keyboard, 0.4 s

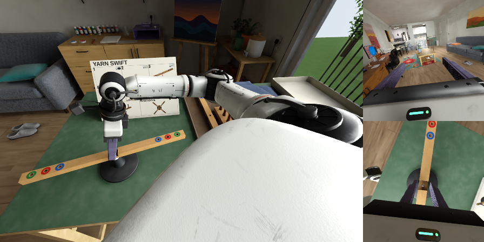R -253 438 299, -30 95 -11, -35 0 94, 44. L -321 149 -660, -98 7 17, 17 0 99, 128. Base. Head -55 44. Camera 538, 0 69 72, 100 0 0

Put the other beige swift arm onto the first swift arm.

R> d28 r36 w17 e8
